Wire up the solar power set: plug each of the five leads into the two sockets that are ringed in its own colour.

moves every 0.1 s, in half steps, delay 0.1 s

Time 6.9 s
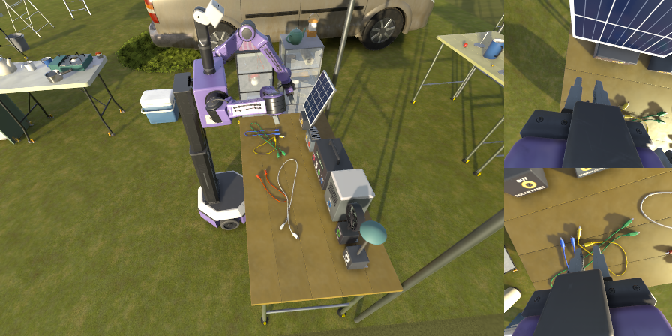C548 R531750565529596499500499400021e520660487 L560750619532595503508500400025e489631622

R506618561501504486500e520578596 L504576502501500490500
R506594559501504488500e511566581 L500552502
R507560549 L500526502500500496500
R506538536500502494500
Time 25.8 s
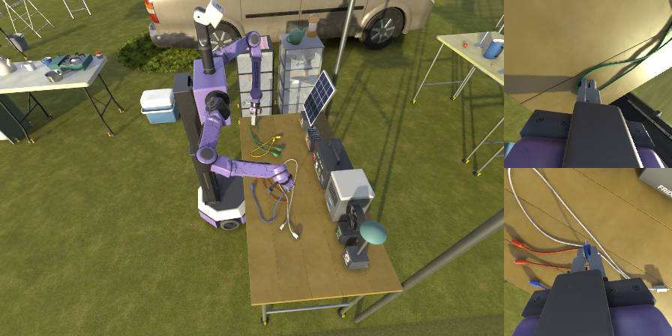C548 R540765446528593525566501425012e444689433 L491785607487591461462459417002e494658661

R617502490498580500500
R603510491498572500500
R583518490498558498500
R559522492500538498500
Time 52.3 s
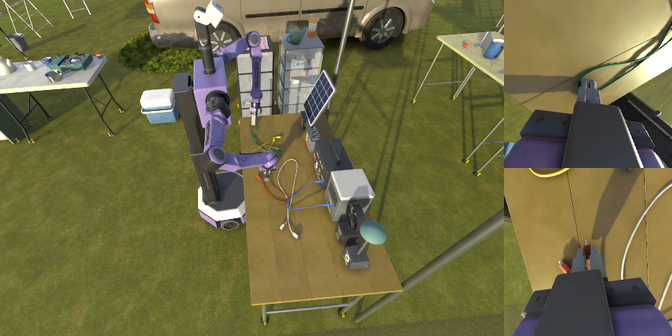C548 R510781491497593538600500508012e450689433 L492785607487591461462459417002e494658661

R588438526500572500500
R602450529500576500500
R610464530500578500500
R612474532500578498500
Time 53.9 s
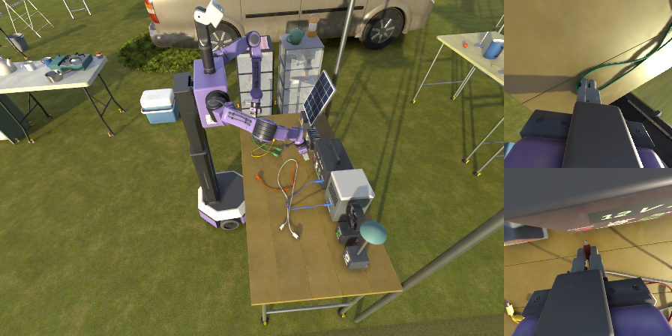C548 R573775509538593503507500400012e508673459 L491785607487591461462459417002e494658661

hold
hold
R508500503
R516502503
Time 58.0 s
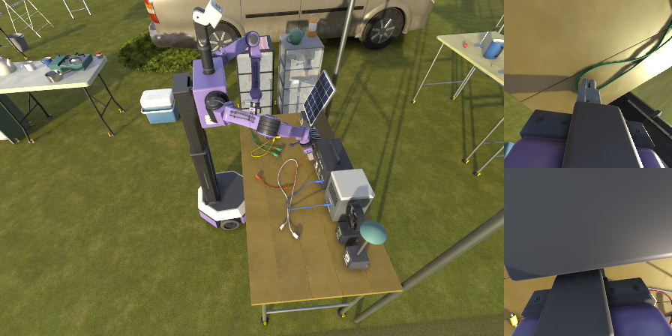C548 R580776510536593502507499400012e512673464 L491785607488591461462459417002e494658661

hold
hold
hold
R500502502500500500513
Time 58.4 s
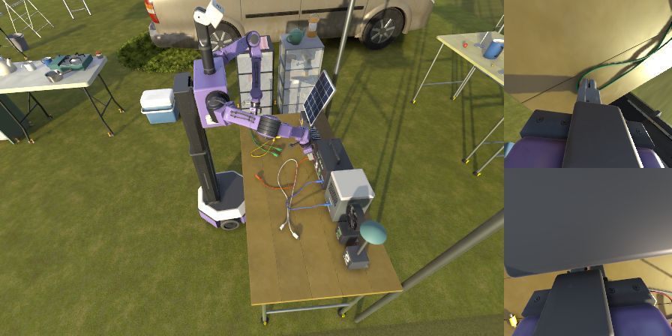C548 R580776510537593502507500400012e512673464 L491785607488591461462459417002e494658661

hold
R500500502
hold
R492486497500498500500
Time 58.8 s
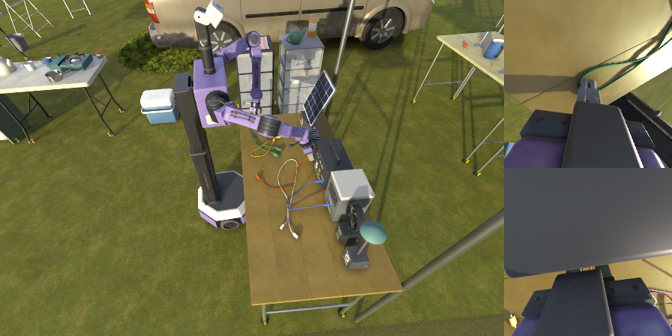C548 R580776510537593502507500400025e512673464 L491785607487591461462459417002e494658661

R480464493500494500500
R459448477500478500500
R436450462500454500500
R413464452500432500500
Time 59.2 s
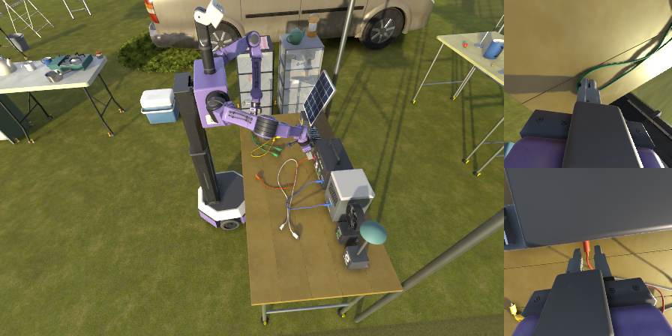C548 R574769507537593506518499402025e505669456 L492785607487591461462459417002e494658661

R397482453500422500500e385520400
R386494460500418500500e376536409
R380502466500418502500e371548423
R378502470500416502500
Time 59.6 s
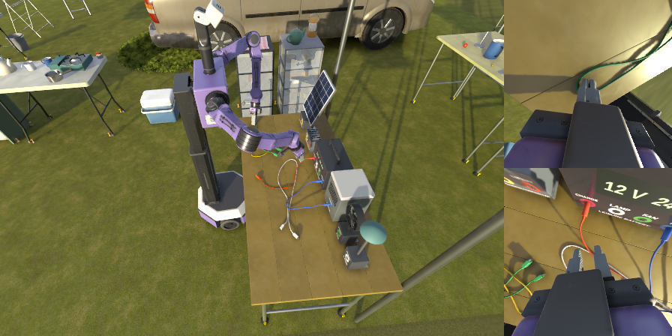C548 R558767500531593521556499417025e490671443 L491785607487591461462459417002e494658661

R378504474500416500500
R376504472502416500500
R376506470500416500500
R374506467500416502500
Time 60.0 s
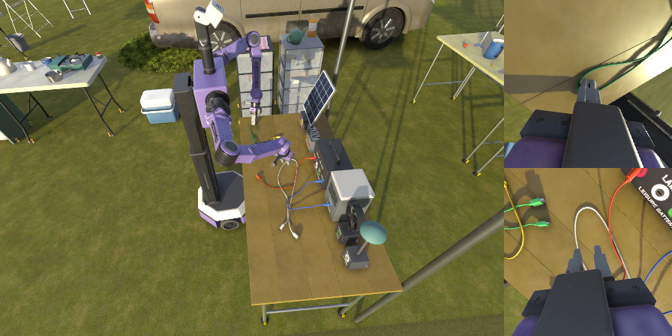C548 R534767494516593534592499460025e460685433 L491785607487591461462459417002e494658661

R374506467500416502500
R374510465500416502500
R374512463500416502500
R384518466500422502500
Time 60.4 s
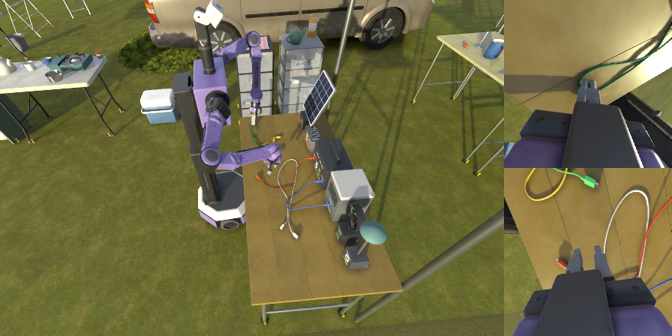C548 R515768489500593538600499502025e445692433 L491785607487591461462459417002e494658661

R402524469498432502500
R427528477500448502500
R449526483498462502500
R471518490500478502500
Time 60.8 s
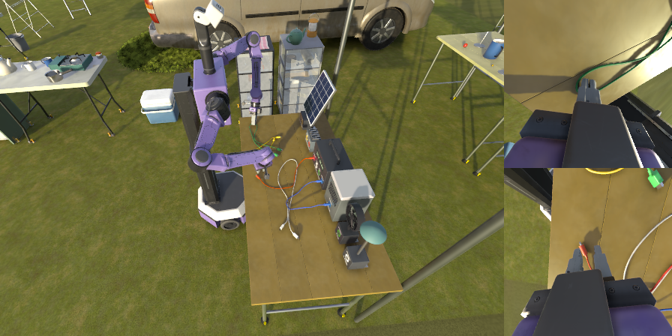C548 R498772484485593535591499542025e434693435 L491785607487591461462459417002e494658661

R484510495
R494504498500496500500
hold
hold
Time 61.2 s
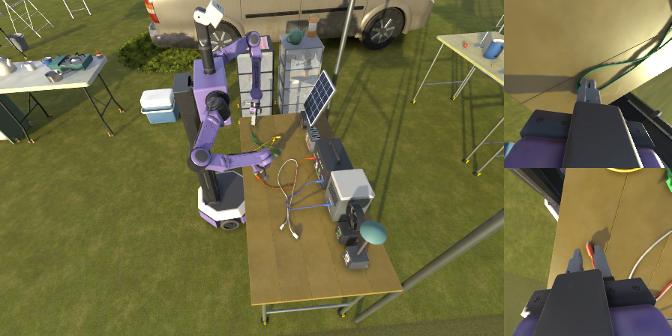C548 R496774483483593533588500547025e433693435 L491785607487591461462459417002e494658661

hold
R502512498500492500500
R504524496500482500500
R504534496500476500500
R504536496500476500500
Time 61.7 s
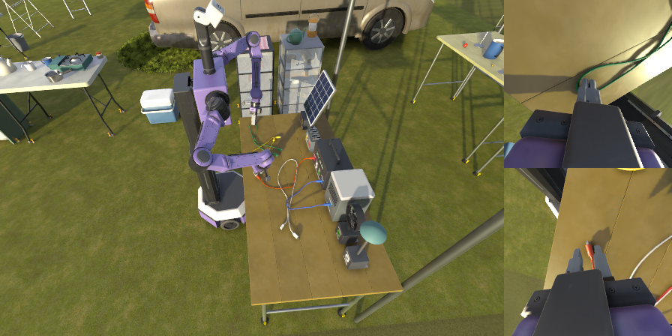C548 R497776483481593532585500552025e436693435 L491785607487591461462459417002e494658661

R502538498500484500500e538500495
R500538498e530504498
R500530500e518504499
R500522500e510502499
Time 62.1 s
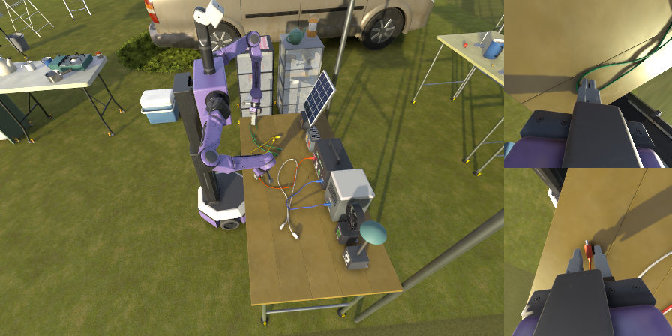C548 R497783483477592531580500560025e443692434 L491785607487591461462459417002e494657661

Re506502500
R500504500500500500475
R500500500
hold
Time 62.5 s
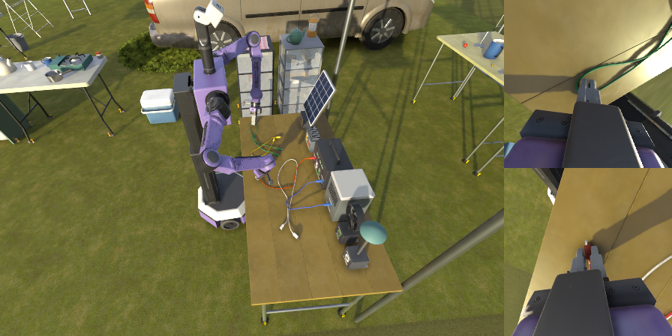C548 R497785483478593530580500560012e444693434 L491785607487591461462459417002e494657661

hold
R502496502
R512478507500508500500
R527458514500518500500
R556444528500540500500
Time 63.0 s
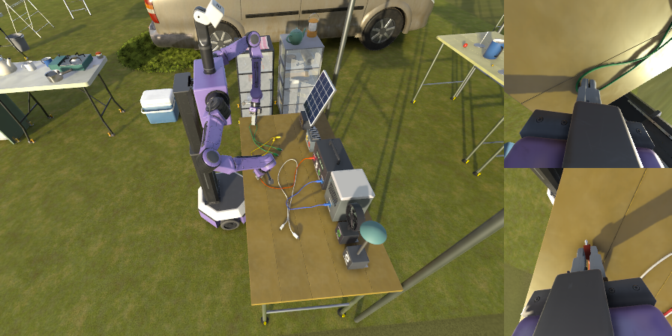C548 R498783483478593531582500558012e444692433 L491785607487591461462459417002e494658661

R581442542500560500500
R603446551500574500500e551486493
R611450552500578500500e563480494
R611452552500578500500e572472497
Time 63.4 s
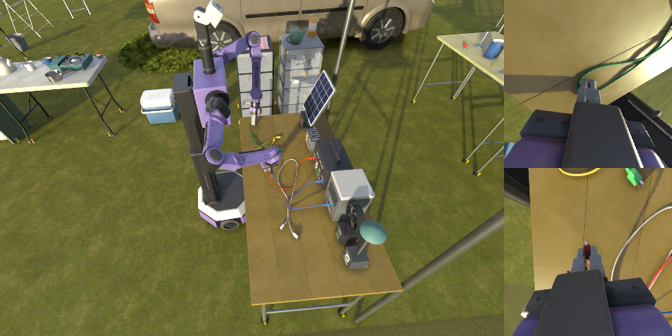C548 R512773490490593536597500526011e449690433 L491785607487591461462459417002e494658661

R611452552502580500500 L500500500
R610456558502580498500
R610462562500580498500
R604476569500580498500
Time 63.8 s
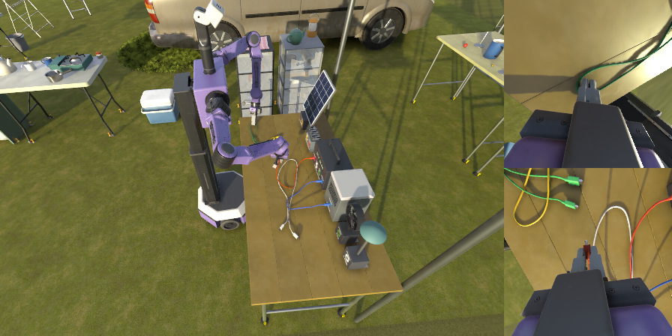C548 R534765501510593536596501473011e468681434 L491785607487591461462459417002e494658661

R599488577500580498500
R588502586500580498500
R580514594500578498500e640446590
R569524599500578498500e631470601
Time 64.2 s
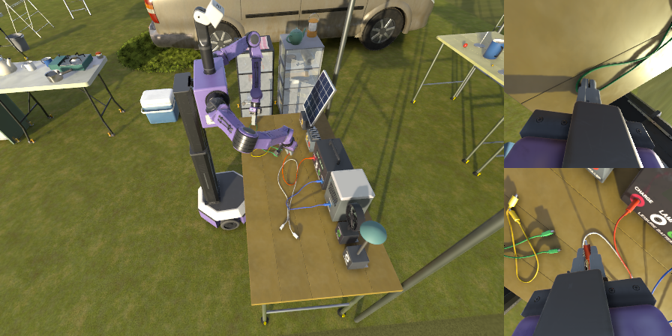C548 R548764513524593528576500435011e486670441 L491785607487591461462459417002e494658661

R565530599502578498500
R566532597502578498500
R566536593502578498500
R563536576500570498500
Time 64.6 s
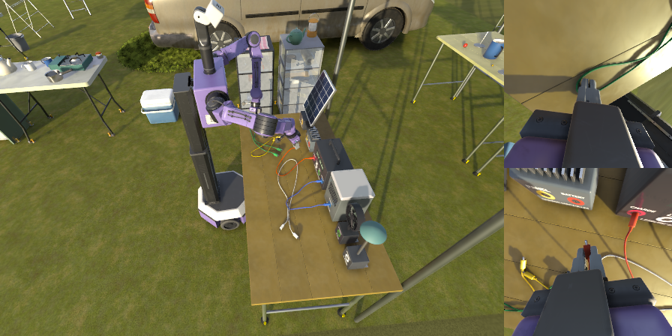C548 R561770532535593512533500406012e512667465 L491785607487591461462459417002e494658661

R556534558500556498500
R546528535500536498500
R533522520
R520514507
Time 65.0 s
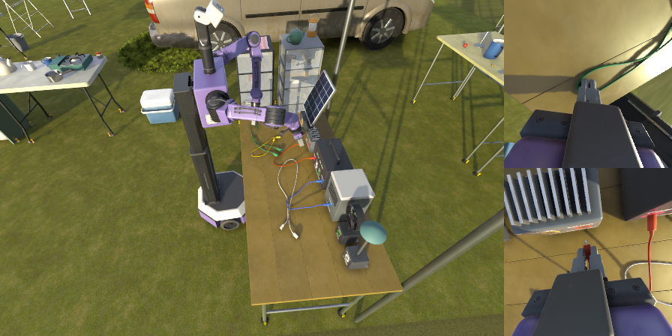C548 R569775540537593503508500400012e519671478 L492785607487591461462459417002e494658661

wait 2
R500500500
hold
R502500500
R508500501
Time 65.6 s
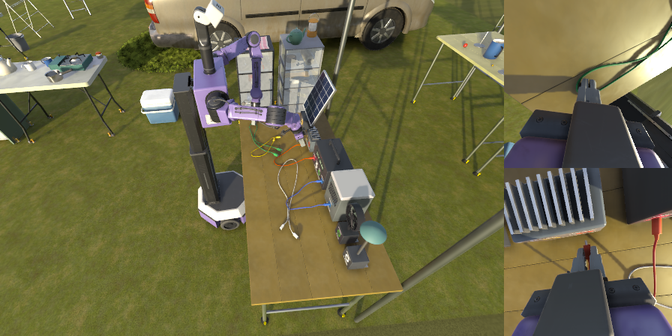C548 R571776540538593503507500400012e520672481 L491785607487591461462459417002e494658661

R516500501
R522500501e502508504
R524500502e502510504
R524500502500500498500
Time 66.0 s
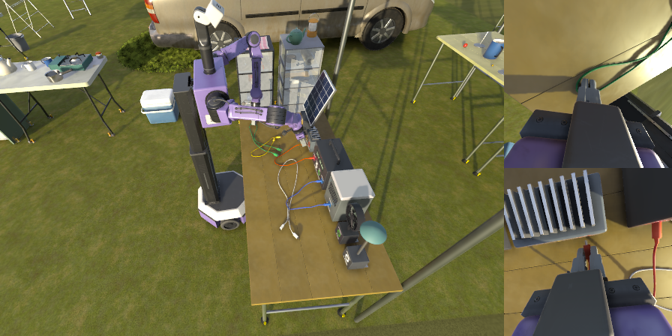C548 R573776540537593503507500400012e520673482 L491785607487591461462459417002e494658661

R524498502
R530498502500500496500
R536498500
R544498501
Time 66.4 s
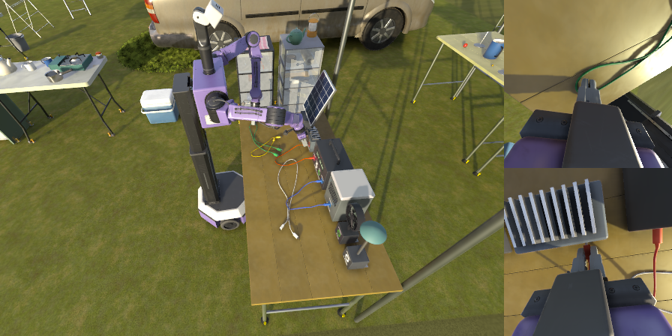C548 R575776541536593503507500400012e521674483 L491785607488591461462459417002e494658661

R546500503
R538500503500500494500
R526500502
R510500501500500494500
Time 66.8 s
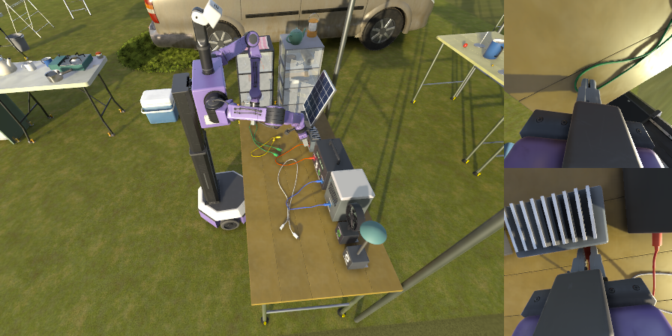C548 R576776541535594502507500400012e521674484 L490785606488591461461459417002e494658661

R500498500
R498498500
hold
hold
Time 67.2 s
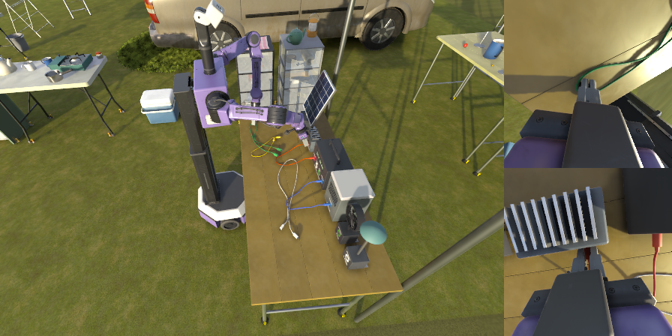C548 R577776541537593502507500400012e521673483 L492785607487591461462459417002e494658661

hold
R500498500502500498512
hold
R498498500
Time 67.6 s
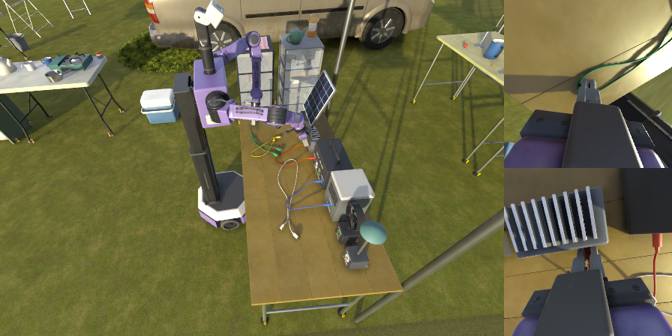C548 R577776541537593503507500400019e521673483 L492785607487591461462459417002e494658661

hold
R492488501e497498490
R480464505498496500500
R457450519498480500500
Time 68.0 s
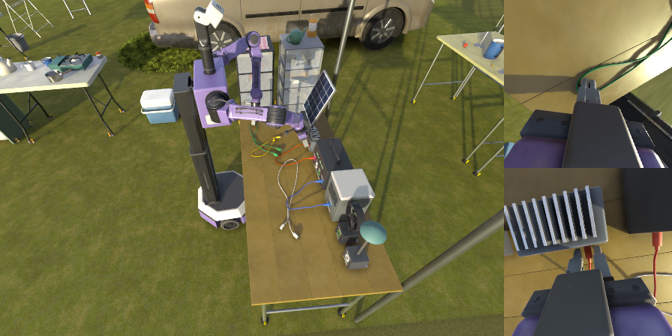C548 R576775541538593503507500400024e520672481 L491785607487591461462459417002e494658661

R433450542500454500500
R410466558500432502500
R397482563500422500500e488488473
R390496561500420500500e491498479
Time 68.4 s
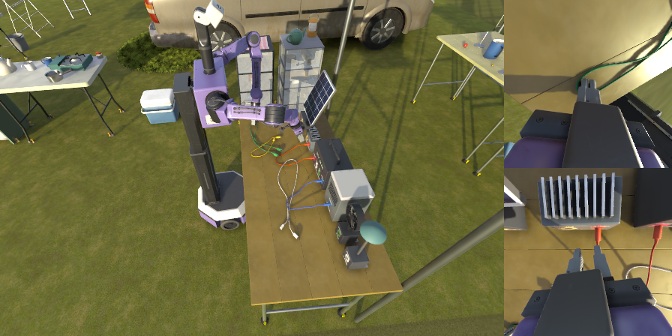C548 R566767546536593511529500404024e518667478 L491785607487591461462459417002e494658661

R386504556500420500500e493504482
R382510552500418502500
R380516550500418502500
R391520545500424500500
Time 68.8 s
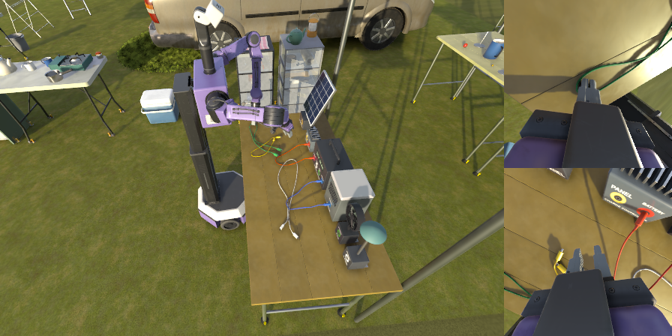C548 R544768557525593528575500434024e517667475 L491785607487591461462459417002e494658661

R409526538500434500500
R432528527500450500500
R453526517500464502500
R471518510500478502500
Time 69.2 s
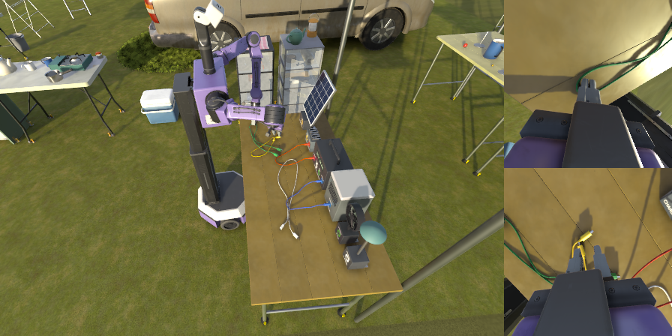C548 R530771563514593535593499464024e519668478 L491785607487591461462459417002e494658661

hold
hold
hold
hold
R500526498500498500500e502524498
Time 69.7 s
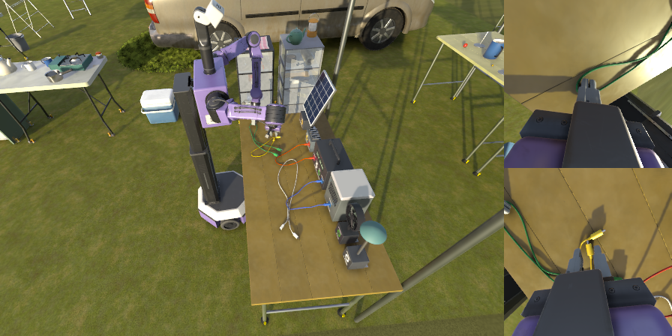C548 R526774564510593536596500473024e519669480 L491785607487591461462459417002e494658661

R498550496
R498560494
R500550496
R500534498
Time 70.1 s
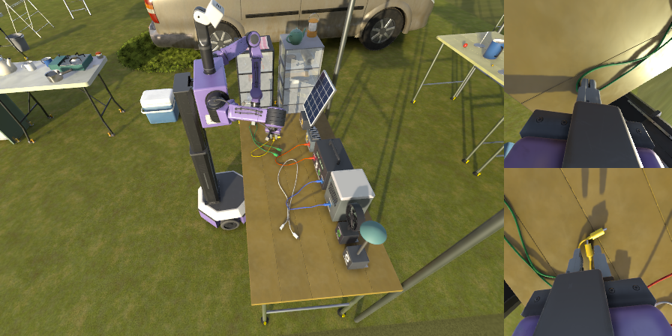C548 R526780564509593536596500474024e520674480 L491785607487591461462459417002e494658661

R498522500
hold
R500504500
hold
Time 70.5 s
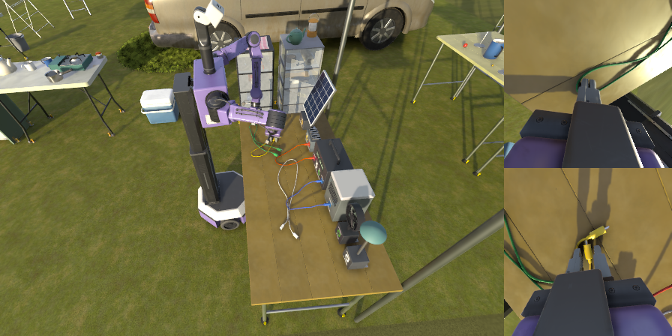C548 R526785564510593536596500474024e520678481 L491785607487591461462459417002e494658661

R500500500500500500476
hold
hold
hold
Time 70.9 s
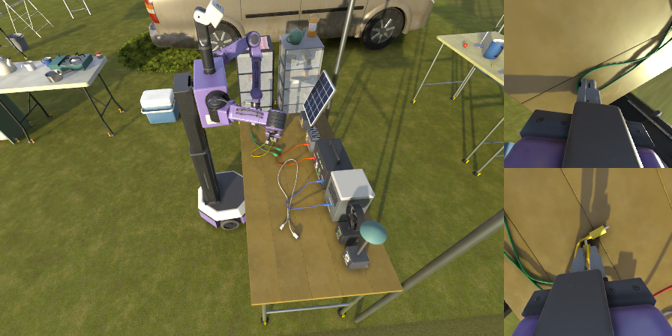C548 R526785564510593536596500474012e520678481 L491785607487591461462459417002e494658661

hold
hold
R495476490
R488452475
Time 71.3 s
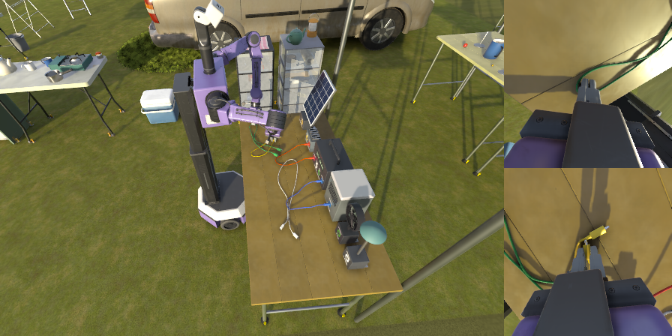C548 R526785564510593536596500474012e520678481 L491785607487591461462459417002e494658661

R471432448
R455430423
R444436404498506504500
R441444394495514510500e421462392
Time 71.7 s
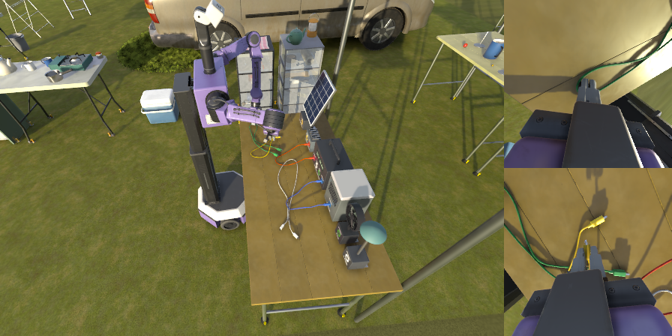C548 R521774554510593536596500473012e513669467 L491785607487591461462459417002e494658661

R446456386491526517500e409470392
R454466379490534523500
R465480369490538525500
R473490370490538523500
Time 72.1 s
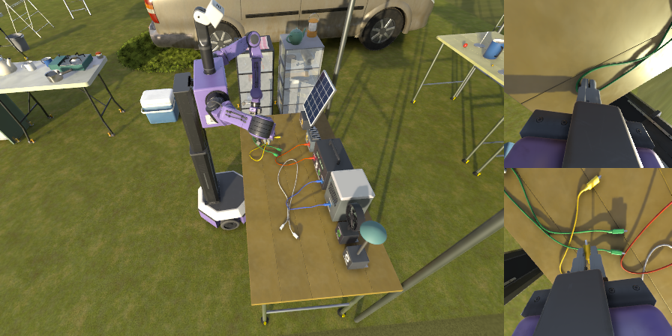C548 R513767537507595532592506461012e500665452 L491785607487591461462459417002e494658661

R479498394493532520500e357562414
R487502421495524514500e354606434
R492504445497518510500e353644458
R493506451499514508500
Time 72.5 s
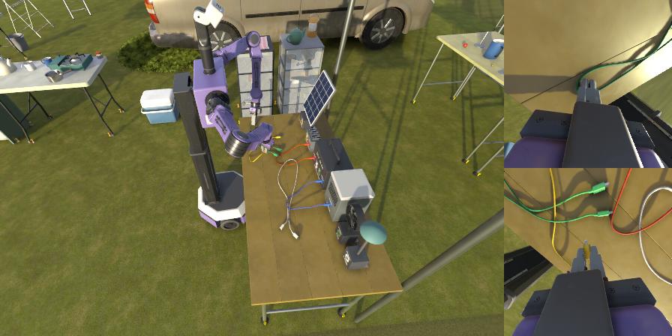C548 R509765516502596528581515443012e468681434 L491785606487591461462459417002e494658661

R493506451499514508500
R493506427497520508500
R493508397497530508500e366560523
R491510373498538506500e353550534
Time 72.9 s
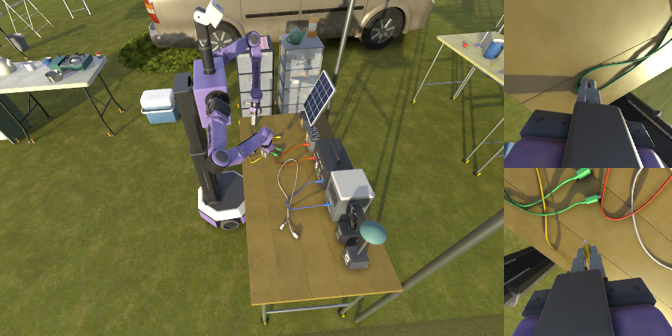C548 R508766509500596528575518437012e452695434 L491785607487591461462459417002e494658661

R489512361498542504500e363534541
R490512359498542500500e381520544
R490512359496542496500e399508543
R490512359495542492500e418482533
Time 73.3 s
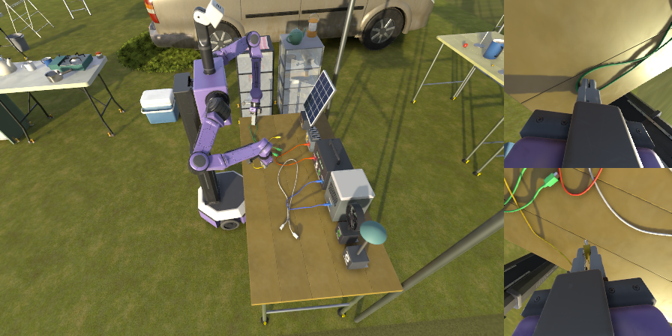C548 R507767487505596528558520421012e428703440 L491785607487591461462459417002e494658661

R492510359493544487500e430458521
R494510357491544483500e443442512
R494508357489544481500e453438509
R496506357485544479500e464436506
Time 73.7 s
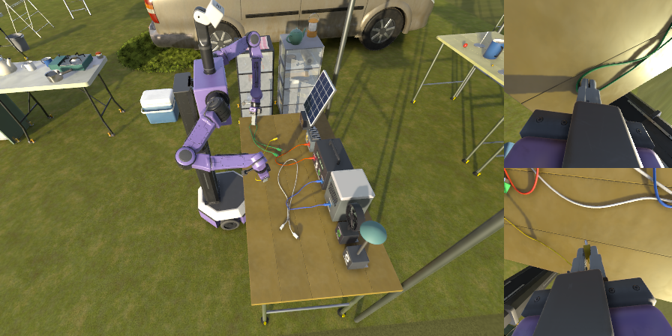C548 R506769463517596522537515408012e415698445 L491785607487591461462459417002e494658661

R498502358484544477500e476436502
R504498358485536479500e497438492
R508496358487526485500e513446483
R511494360493516491500e528468478
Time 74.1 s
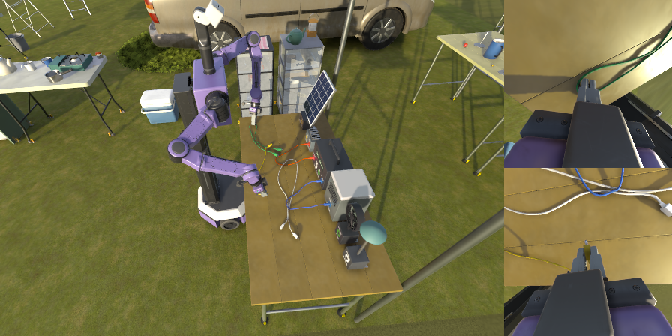C548 R506770439533594508514504401012e410687445 L491785607487591461462459417002e494658661

R515494363e534496478
R517492365
R517492369
R514492385498500500500
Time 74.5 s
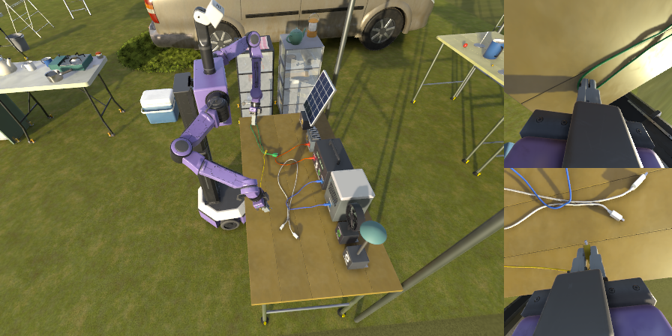C548 R508769415537593503507501400012e416684441 L491785607487591461462459417001e494658661

R510494408
R508496442
R502498470
R501498490
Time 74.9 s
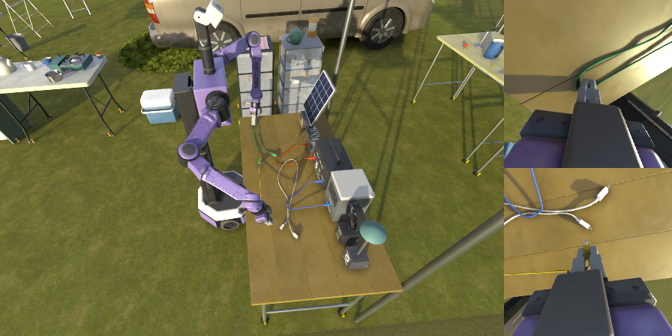C548 R511768397537593503507501400012e424686438 L491785606487591461462459417002e494658661

hold
hold
R500500502
hold
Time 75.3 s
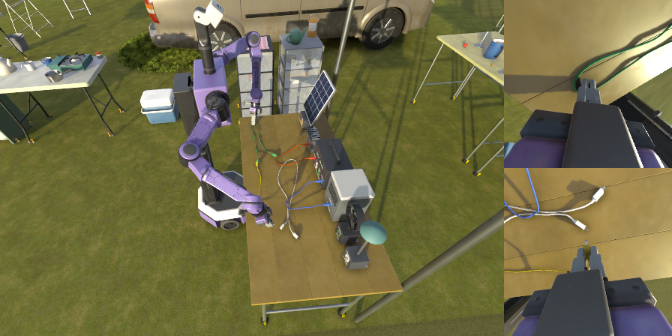C548 R511768396537593503507500400012e424686437 L491785607487591461462459417002e494658661

hold
hold
hold
hold
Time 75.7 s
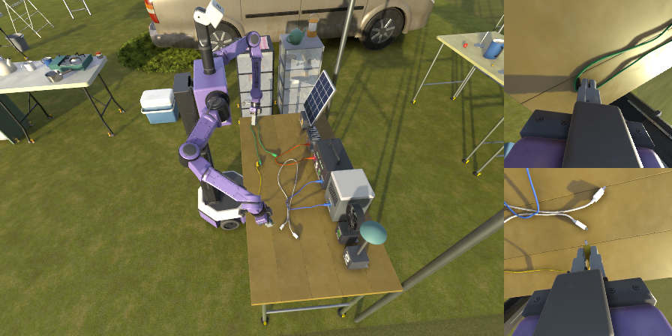C548 R511768396537593503507500400012e424686437 L491785607487591461462459417002e494658661

hold
hold
R511476509e496498502 L499500512
R529452518 L498500528
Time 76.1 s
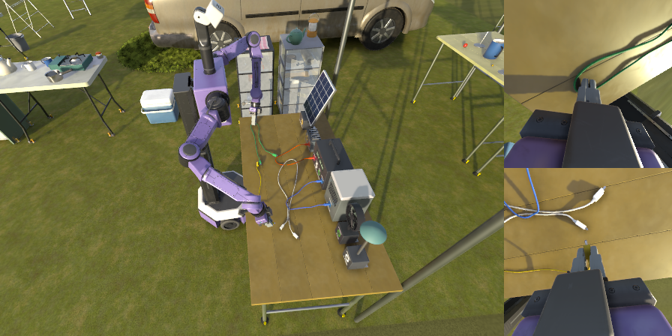C548 R511768396537593503507500400012e424686437 L491785607487591461462459417002e494658661

R560432538 L496500560
R584428558 L492500584
R599430579 L492500582
R598434591 L496496560
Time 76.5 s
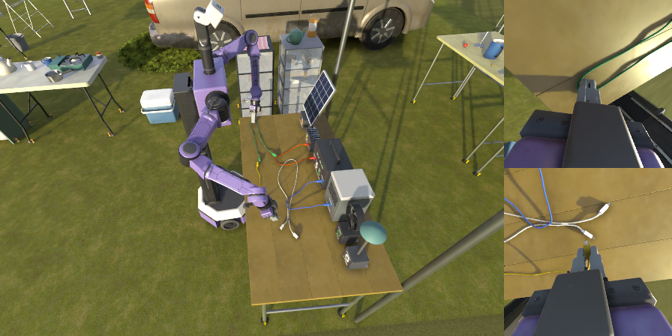C548 R519758401537593503507500400012e426683436 L491785615488591461462459417001e489658669

R583442606 L500468534
R564452619e522492494 L507438517504498498515
R541462631 L525420510511480483500
R527468640 L549424509522460467500
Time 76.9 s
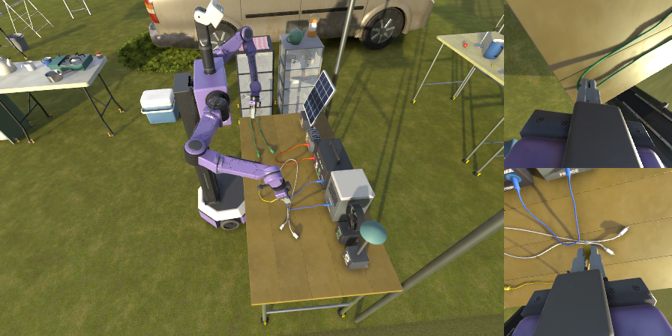C548 R535747422537593502507500400012e433680434 L491778623489591461462460417017e480649674

R514472643 L571438513531444458500
R512476645 L585450516535442454500
R510478645 L583460514535448458500
R510478647 L573470511533456464500
